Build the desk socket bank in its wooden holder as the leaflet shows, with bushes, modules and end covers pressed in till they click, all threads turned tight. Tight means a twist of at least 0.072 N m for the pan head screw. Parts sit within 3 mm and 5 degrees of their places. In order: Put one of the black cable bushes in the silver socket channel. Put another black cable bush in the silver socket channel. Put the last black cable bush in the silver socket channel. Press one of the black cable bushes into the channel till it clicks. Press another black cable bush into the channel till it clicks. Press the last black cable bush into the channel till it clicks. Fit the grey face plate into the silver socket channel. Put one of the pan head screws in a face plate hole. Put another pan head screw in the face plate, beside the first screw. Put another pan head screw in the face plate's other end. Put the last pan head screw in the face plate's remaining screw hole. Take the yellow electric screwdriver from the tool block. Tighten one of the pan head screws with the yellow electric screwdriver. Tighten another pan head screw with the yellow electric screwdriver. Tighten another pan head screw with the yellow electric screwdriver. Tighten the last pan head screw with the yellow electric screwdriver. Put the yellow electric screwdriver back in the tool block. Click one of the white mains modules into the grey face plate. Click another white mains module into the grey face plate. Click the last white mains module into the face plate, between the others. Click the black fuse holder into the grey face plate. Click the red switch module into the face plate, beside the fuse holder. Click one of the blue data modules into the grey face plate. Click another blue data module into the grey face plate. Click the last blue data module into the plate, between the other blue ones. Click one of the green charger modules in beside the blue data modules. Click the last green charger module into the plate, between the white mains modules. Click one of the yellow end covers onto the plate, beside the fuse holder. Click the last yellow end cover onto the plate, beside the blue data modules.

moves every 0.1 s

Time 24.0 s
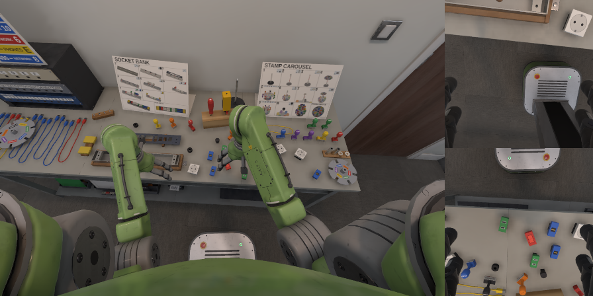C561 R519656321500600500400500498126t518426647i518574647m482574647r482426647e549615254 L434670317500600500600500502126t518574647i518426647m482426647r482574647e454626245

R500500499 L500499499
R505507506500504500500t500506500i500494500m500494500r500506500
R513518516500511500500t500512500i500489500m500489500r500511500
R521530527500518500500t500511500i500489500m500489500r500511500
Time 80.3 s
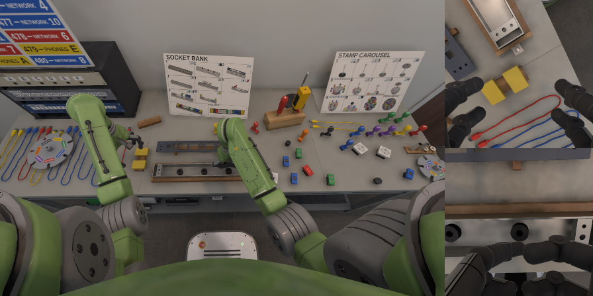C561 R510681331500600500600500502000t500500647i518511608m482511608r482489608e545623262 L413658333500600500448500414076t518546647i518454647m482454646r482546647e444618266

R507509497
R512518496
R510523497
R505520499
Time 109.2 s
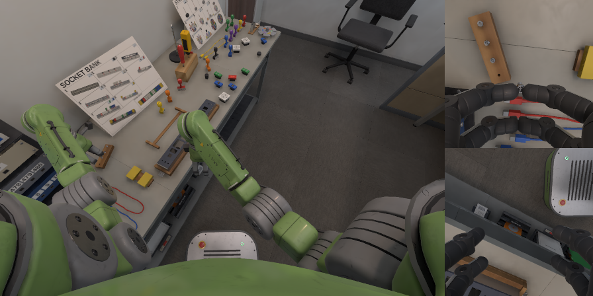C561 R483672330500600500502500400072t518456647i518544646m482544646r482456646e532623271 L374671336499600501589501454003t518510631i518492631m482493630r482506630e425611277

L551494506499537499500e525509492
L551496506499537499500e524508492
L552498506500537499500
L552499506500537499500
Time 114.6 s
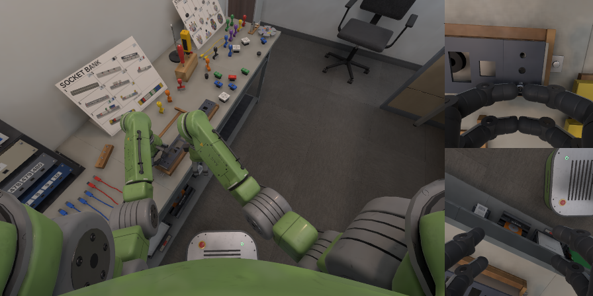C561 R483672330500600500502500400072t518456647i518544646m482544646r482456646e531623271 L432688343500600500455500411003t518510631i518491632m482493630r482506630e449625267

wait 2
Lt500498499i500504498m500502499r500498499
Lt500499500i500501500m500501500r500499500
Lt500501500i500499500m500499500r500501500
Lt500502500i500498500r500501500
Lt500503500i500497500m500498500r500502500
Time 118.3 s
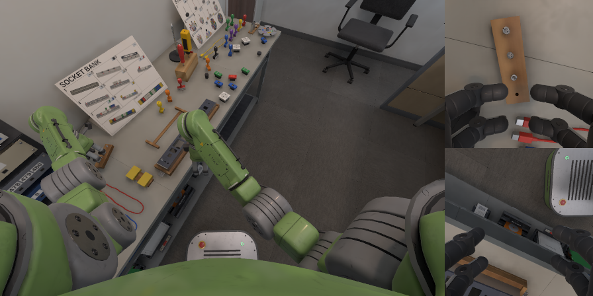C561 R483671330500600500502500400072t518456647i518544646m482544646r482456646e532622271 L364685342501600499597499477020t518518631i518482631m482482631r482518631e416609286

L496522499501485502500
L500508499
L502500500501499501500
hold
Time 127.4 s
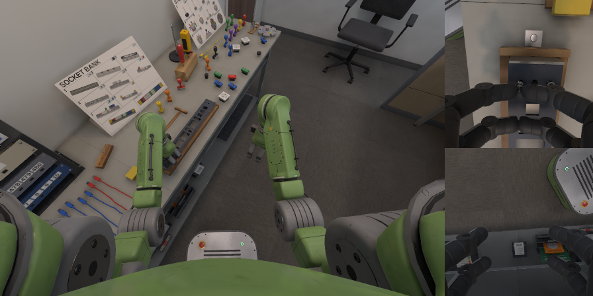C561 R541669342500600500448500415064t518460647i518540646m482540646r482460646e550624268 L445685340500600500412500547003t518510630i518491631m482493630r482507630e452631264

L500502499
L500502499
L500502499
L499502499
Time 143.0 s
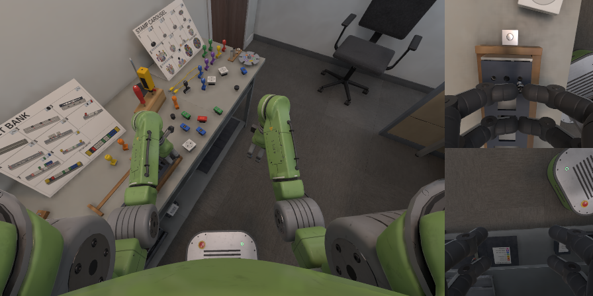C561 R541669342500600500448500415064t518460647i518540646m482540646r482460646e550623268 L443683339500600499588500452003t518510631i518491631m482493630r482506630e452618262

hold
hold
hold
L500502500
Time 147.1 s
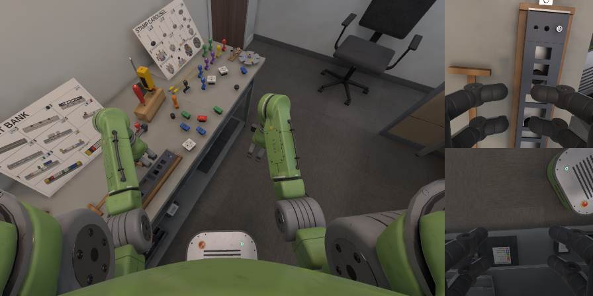C561 R541668343500600500448500415064t518460647i518540646m482540646r482460646e550622268 L422669330501600501590500457021t518518630i518482631m482482630r482518630e449615258

L438494471499495501500
L439495468499495501500
L440496467499495501500
L440497467500495501500
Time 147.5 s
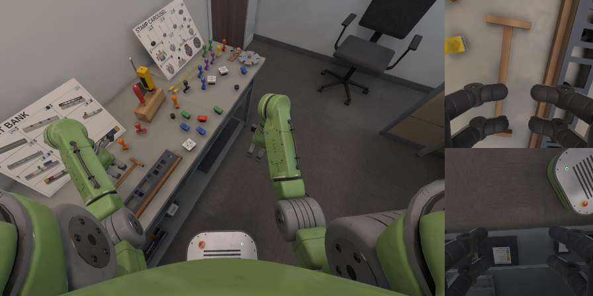C561 R541668343500600500448500415064t518460647i518540646m482540646r482460646e550622268 L396667317501600501593499464021t518518630i518482631m482482630r482518630e444615257

L440498467500495501500
L440500466499495501500
L440500467499495501500
L440501468500496501500
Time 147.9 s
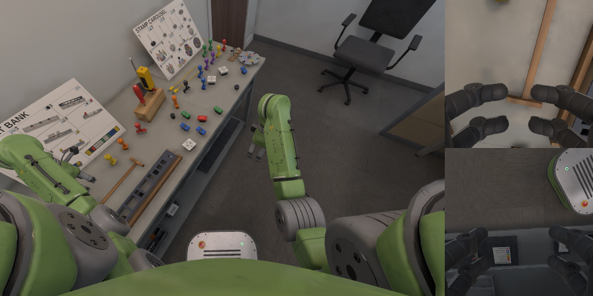C561 R541668343500600500448500415064t518460647i518540646m482540646r482460646e550622268 L372667304501600500596499470021t518518630i518482631m482482630r482518630e435614259

L439502469500496501500
L439503469500495501500
L439504469500495502500
L439506469500495502500
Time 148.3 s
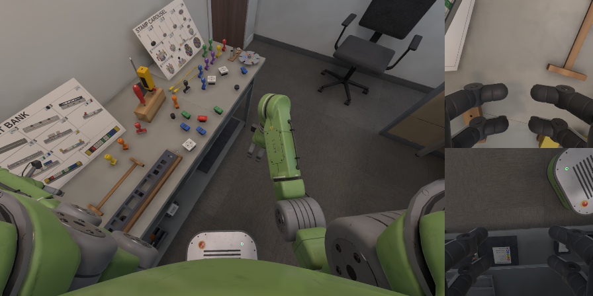C561 R541668343500600500448500415064t518460647i518540646m482540646r482460646e550622268 L346669292502600501597499477021t518518630i518482631m482482630r482518630e418612261

L441508469500495502500
L444516471500495502500
L451530475500495502500
L463538481500496502500
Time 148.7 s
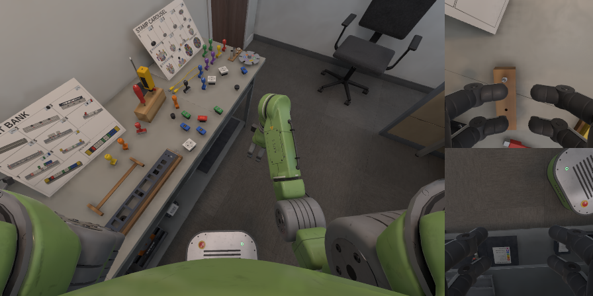C561 R542668343500600500448500415064t518460647i518540646m482540646r482460646e551622268 L325679281502600501599498484021t518518630i518482631m482482630r482518630e400609260

L478539488500497502500
L490529494500498502500
L497514497
hold
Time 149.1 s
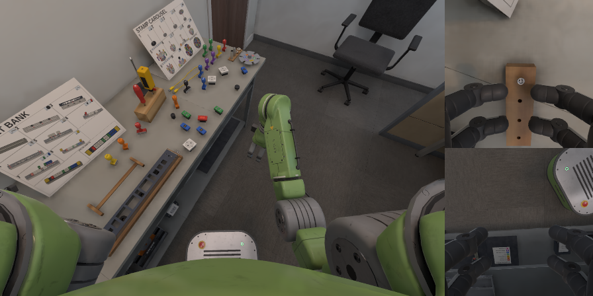C561 R542668343500600500448500415064t518460647i518540646m482540646r482460646e551622268 L320689279501600501599499486021t518518630i518482631m482482630r482518630e393608260

hold
hold
L501509500
L502517500499500501500
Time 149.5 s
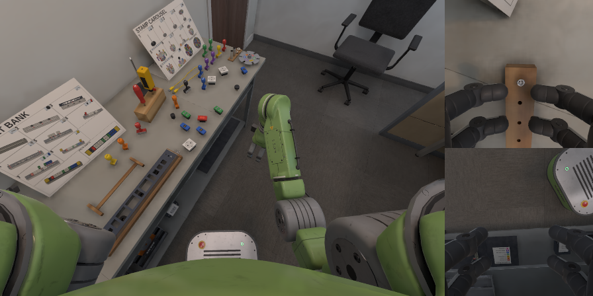C561 R542668343500600500448500415064t518460647i518540646m482540646r482460646e550622268 L320691279501600500599499486021t518518630i518482631m482482630r482518630e393609260

L502513500
hold
hold
hold
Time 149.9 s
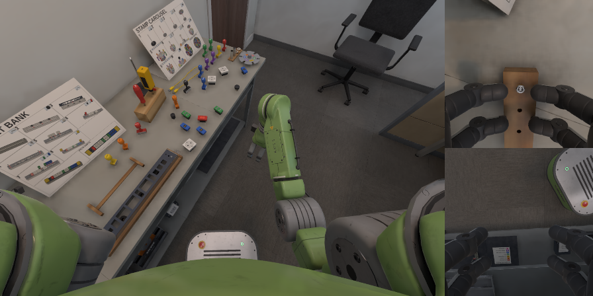C561 R542668343500600500448500415064t518460647i518540646m482540646r482460646e551622268 L321693279500600500599500486021t518518630i518482631m482482630r482518630e393610260

hold
Lt500497500i500503500m500503500r500497500
Lt500494500i500505500m500505500r500495500
Li500505500
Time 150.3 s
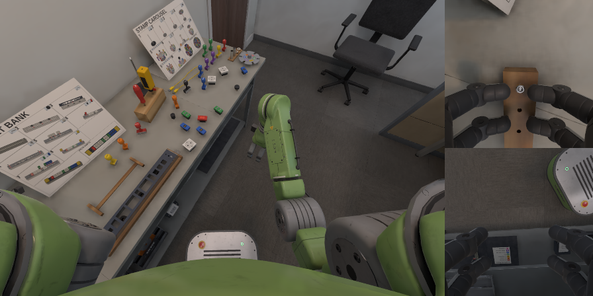C561 R542668343500600500448500415064t518460647i518540646m482540646r482460646e551622268 L321694279500600500599500486013t518514630i518485631m482485631r482515631e393610260

Li500505500m500505500r500495500
Lt500497500i500505500m500505500r500495500
Li500505500m500505500r500495500
Lt500497500i500505500m500505500r500495500
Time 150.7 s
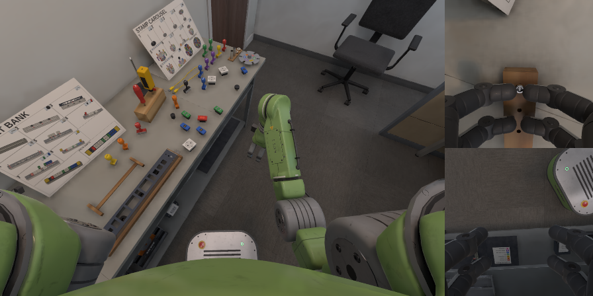C561 R542668343500600500448500415064t518460647i518540646m482540646r482460646e551622268 L321693279500600500599500486004t518510630i518490631m482491631r482509631e393610260

Lt500496500i500506500m500505500r500495500
Lt500501500i500502499m500501500r500499500
Lt500499498i500504497m500502498r500498498
hold
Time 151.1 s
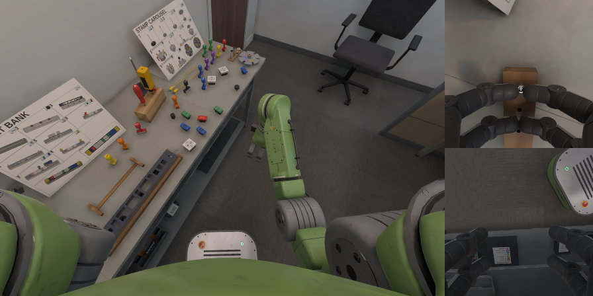C561 R542668343500600500448500415064t518460647i518540646m482540646r482460646e550622268 L320693279500600500599500486003t518511631i518492631m482493630r482507630e393610260

Lt500496498i500504498m500503498r500497498
hold
hold
hold
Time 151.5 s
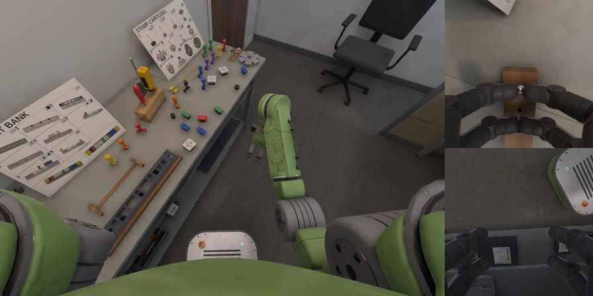C561 R542668343500600500448500415064t518460647i518540646m482540646r482460646e550622268 L321693279500600500599500486003t518511631i518492631m482494630r482507630e393610260

hold
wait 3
L501500499
hold
hold
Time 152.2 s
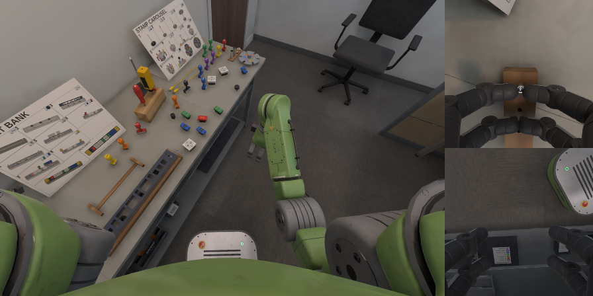C561 R542668343500600500448500415064t518460647i518540646m482540646r482460646e550622268 L320693279500600500599500486003t518510631i518491631m482494630r482507630e393610260

L501498499
L501496499
L501493500
L501488500
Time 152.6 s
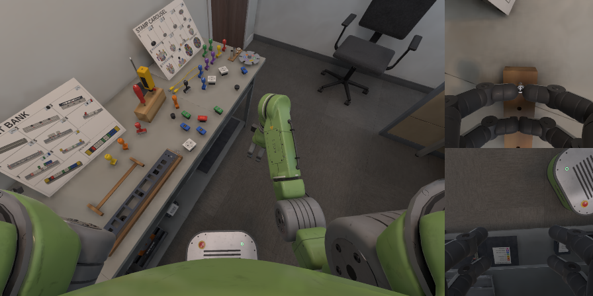C561 R542668343500600500448500415064t518460647i518540646m482540646r482460646e551622268 L321692279500600500599500486003t518510631i518491631m482494630r482507630e393610260

L501476499
L502464498501501500500e506496498
L508455493501507500500e511499495
Re500503502 L516454486500516499500
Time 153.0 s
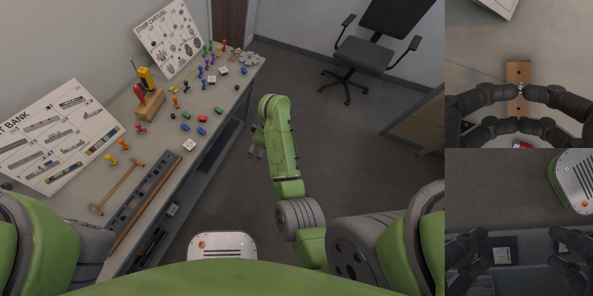C561 R542669343500600500448500415064t518460647i518540646m482540646r482460646e551622268 L322680278499600501598501482003t518510631i518491631m482494630r482507630e397610259

L528467476499526499500
L537484467499532499500
L542496463500535499500
L541500463500535499500
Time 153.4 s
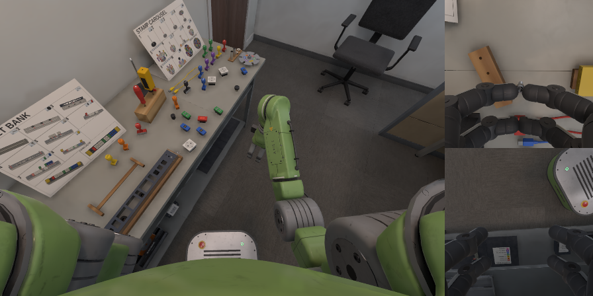C561 R542669343500600500448500415064t518460647i518540646m482540646r482460646e550624268 L335672267498600500583502444003t518510631i518491631m482494630r482507630e411616252

L537503468500530499500
L529503475499524499500
L517502485499514498500
hold
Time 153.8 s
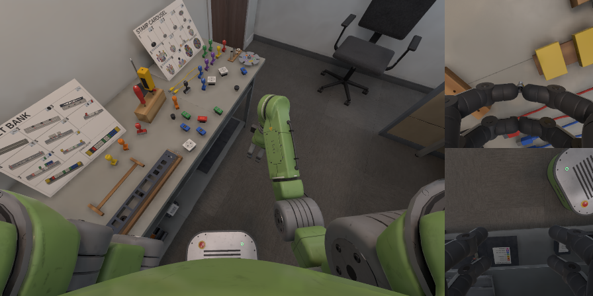C561 R541669343500600500448500415064t518460647i518540646m482540646r482460646e550624268 L346672257499600500559501419003t518510631i518491631m482494630r482507630e422622248

L501500498500501499500
hold
L501500499
hold
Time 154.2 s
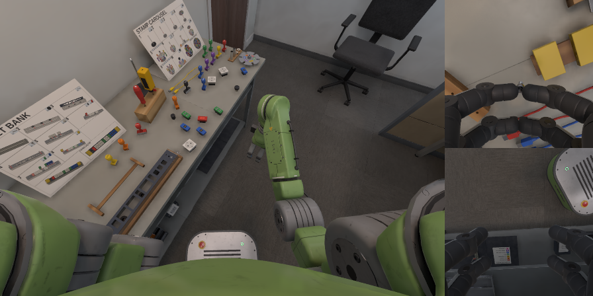C561 R541669343500600500448500415064t518460647i518540646m482540646r482460646e550624268 L347673257500600500558500419003t518510631i518491631m482494630r482507630e423621248

B502498501
B506494503
B512489506
B517485508
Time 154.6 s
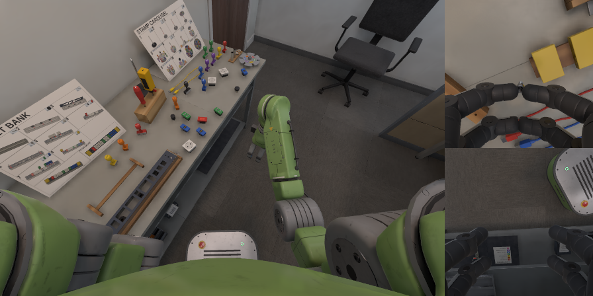C560 R542668343500600500448500415064t518460647i518540646m482540646r482460646e551624269 L347673257500600501558500419003t518510631i518491631m482494630r482507630e424622249

B521480510
B525476512
B530472514
B534469516
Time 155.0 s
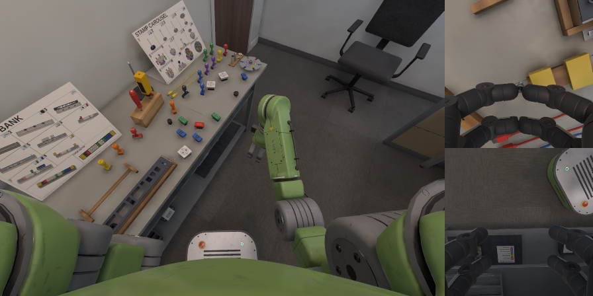C561 R542669343500600500448500415064t518460647i518540646m482540646r482460646e551624269 L347673257500600501558500419003t518510631i518491631m482494630r482507630e423621249

B538466518
B542462520
B545459521
B547457522
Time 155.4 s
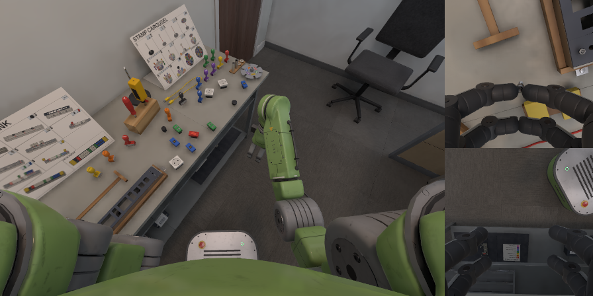C561 R542669343500600500448500415064t518460647i518540646m482540646r482460646e551624269 L347673257500600501558500419003t518510631i518491631m482494630r482507630e423621249

B550455524
B552452525
B555450526
B556450526
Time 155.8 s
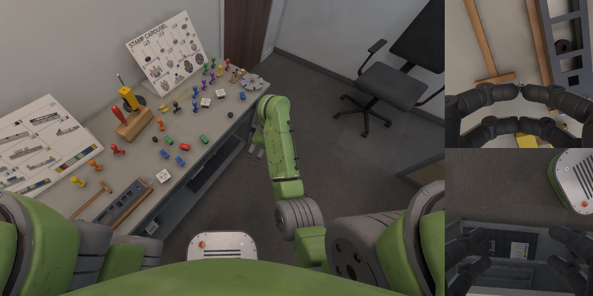C561 R542669343500600500448500415064t518460647i518540646m482540646r482460646e550624269 L347673257500600501558500419003t518510631i518491631m482494630r482507630e423621249

B557450526
B556449526
B557449527
B557449527
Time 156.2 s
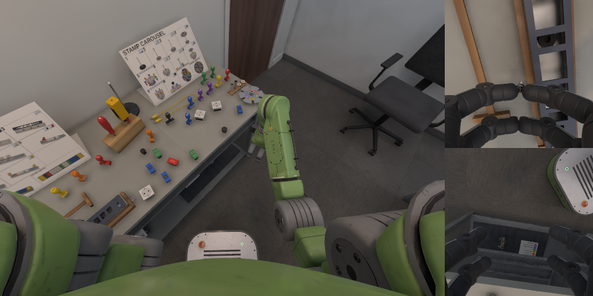C561 R541669343500600500448500415064t518460647i518540646m482540646r482460646e550624268 L347673257500600500558500419003t518510631i518491631m482494630r482507630e422621248

B556450526
B554451526
B552453525
B550454524
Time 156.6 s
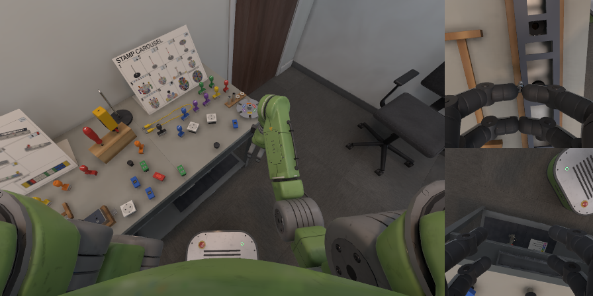C561 R541669343500600500448500415064t518460647i518540646m482540646r482460646e550624268 L346673256500600500558500419003t518510631i518491631m482494630r482507630e422621248

B548456522
B545459521
B541463520
B538466518
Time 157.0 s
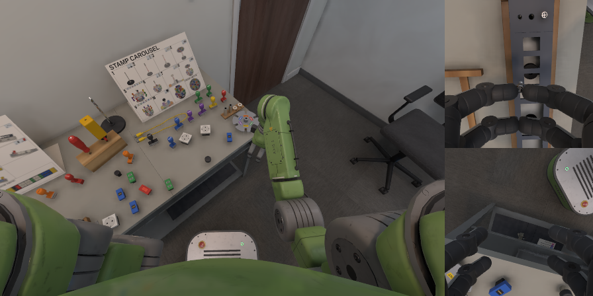C561 R541669342500600500448500415064t518460647i518540646m482540646r482460646e549624268 L346673256500600500558500419003t518510631i518491631m482494630r482507630e422621247

B534469516
B530472514
B525476512
B521481510
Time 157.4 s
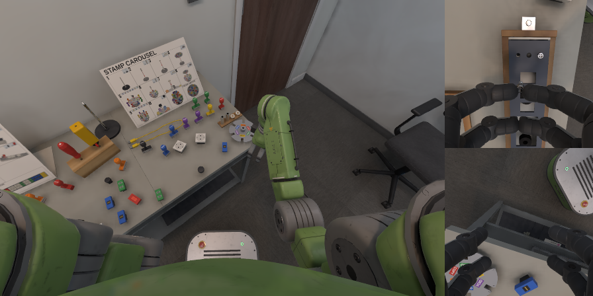C561 R541669342500600500448500415064t518460647i518540646m482540646r482460646e550624267 L346673256500600500558500419003t518510631i518491631m482494630r482507630e422621247

B516485508
B512489506
B507493503
hold
